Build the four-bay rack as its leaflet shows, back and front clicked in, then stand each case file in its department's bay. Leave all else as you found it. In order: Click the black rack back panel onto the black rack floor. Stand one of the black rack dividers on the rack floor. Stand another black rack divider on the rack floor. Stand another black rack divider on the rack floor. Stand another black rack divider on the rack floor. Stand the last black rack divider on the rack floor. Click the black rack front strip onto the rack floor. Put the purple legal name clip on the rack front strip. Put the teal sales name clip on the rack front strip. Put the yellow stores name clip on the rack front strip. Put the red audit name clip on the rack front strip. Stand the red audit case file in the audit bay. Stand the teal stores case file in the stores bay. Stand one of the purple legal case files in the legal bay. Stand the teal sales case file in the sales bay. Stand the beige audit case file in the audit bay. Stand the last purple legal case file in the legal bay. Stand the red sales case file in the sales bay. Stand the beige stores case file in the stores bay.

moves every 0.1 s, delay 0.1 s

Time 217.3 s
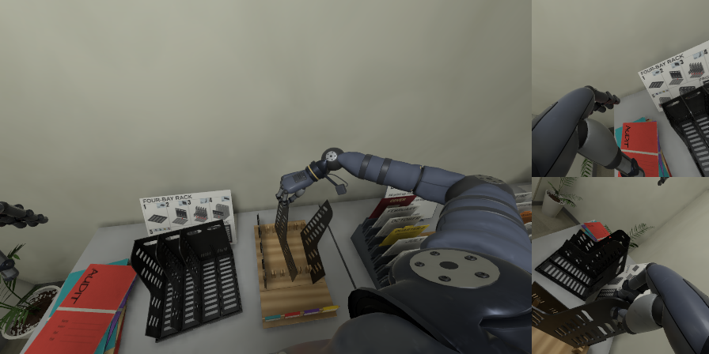C543 R517624347478598503406480472000t515540623i523551625m505552624r490542556l478542551e611570308 L385580289500600500543500410096t515512623i521394624m504394625r488393622l472396602e367574205 E474543

R463477464502492495500
R460480467502494495500t505533482i495480490m500484491r500501500
R457484471501496496500
R452490478
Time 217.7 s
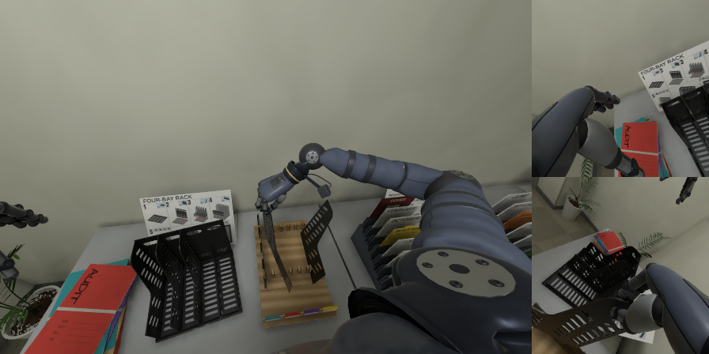C543 R500615333486599504409488461000t515540623i523551625m505552624r490543556l478542551e604572315 L385580289500600500543500410096t515512623i521394624m504394625r488393622l472396602e367574205 E474543

R448495484500501499500e457512526
R446498489500504499500
R446499491500505500500
R446500490500505501500
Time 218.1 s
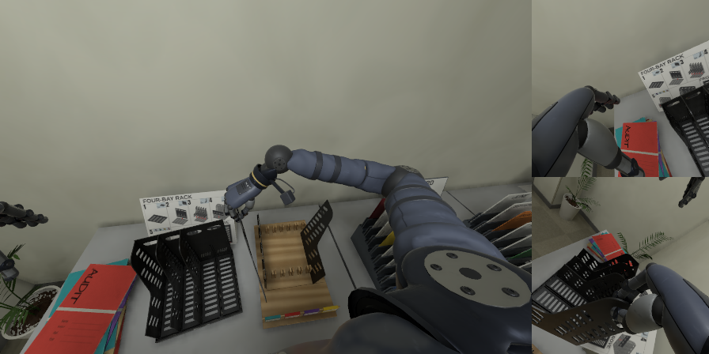C543 R477613326488599504407490464000t515540623i524551625m505552625r490543556l478542551e585578326 L385580289500600500543500410096t515512623i521394624m504394625r488393622l472396602e367574204 E474543

R446501490501504501500
R449502492501504500500
R453503495500504500500
R461505499
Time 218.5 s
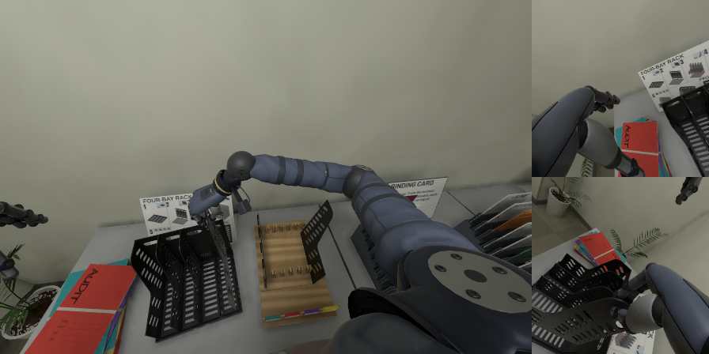C543 R454614323489599506405491469000t515540623i524551625m505552625r490543556l478542551e562582332 L385580289500600500543500410096t515512623i521394624m504394625r488393622l472396602e367574205 E474543

R472507502
R486505502
R496501501
hold
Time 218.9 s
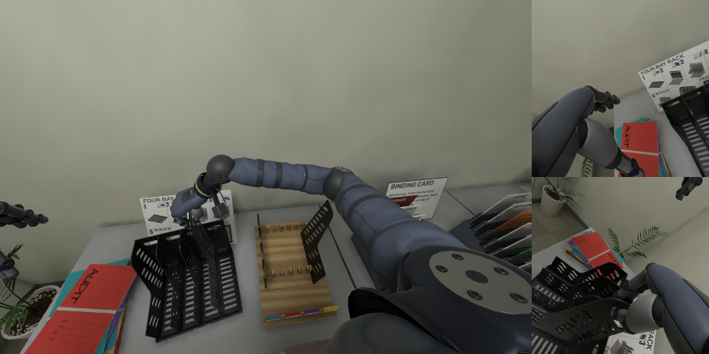C543 R444616323489599505405491471000t515540623i524551625m505552625r490543556l478542551e550584332 L385580289500600500543500410096t515512623i521394624m504394625r488393622l472396602e368574205 E474543

hold
hold
hold
R499504505499501501500
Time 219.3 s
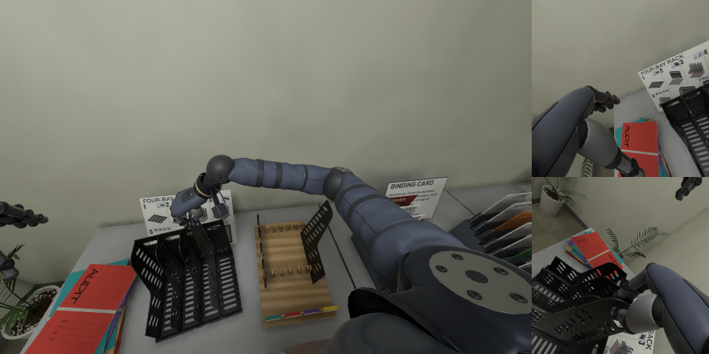C543 R444616323488599506405490471000t515540623i524551625m505552625r490543556l478542551e550584332 L385580289500600500543500410096t515512623i521394624m504394625r488393622l472396602e367574205 E474543

R498509510497501502500
R498511513496501502500
R498510511496501502500
R499506506
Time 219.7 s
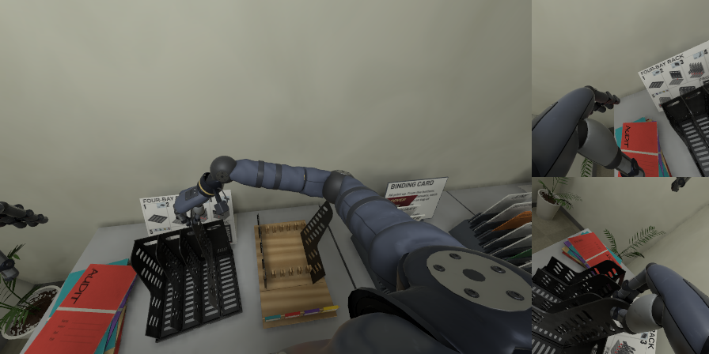C543 R443620327486599502405487473000t515540623i524551625m505552625r490543556l478542551e550586331 L385580289500600500543500410096t515512623i521394624m504394625r488393622l472396602e367574205 E474543

R499502501
hold
hold
hold
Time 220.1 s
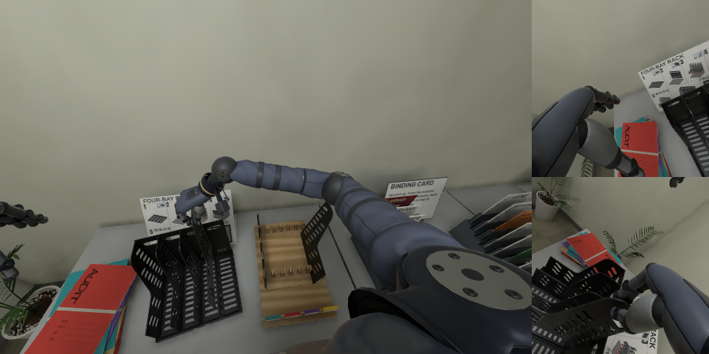C543 R442621328485599500405486473000t515540623i524551625m505552625r490543556l478542551e550588331 L385580289500600500543500410096t515512623i521394624m504394625r488393622l472396602e367574205 E474543

R500502500
R499504499
R498505499e499499500
R499504499
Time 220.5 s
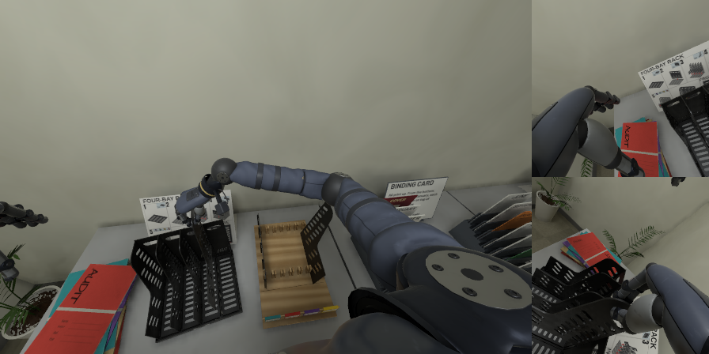C543 R442623328485599500405486473000t515540623i524551625m505552625r490543556l478542551e550588331 L385580289500600500543500410096t515512623i521394624m504394625r488393622l472396602e367574204 E474543

R500504499
R500505499
R500505500
Rt504533482i494480489m499485491
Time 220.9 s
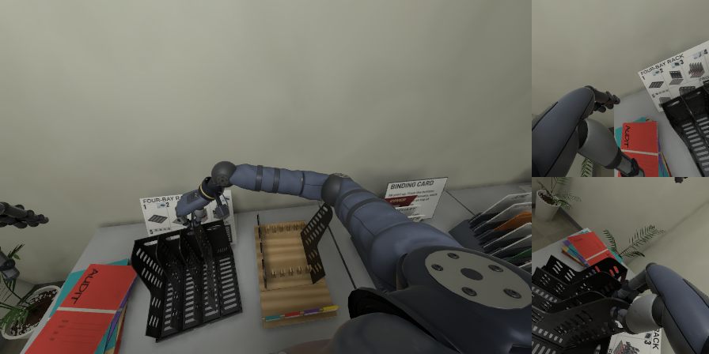C543 R442625328485599501405486473000t515540623i524551625m505552625r490543556l478542551e550588331 L385580289500600500543500410096t515512623i521394624m504394625r488393622l472396602e367574204 E474543

hold
hold
R501510500
R501522500
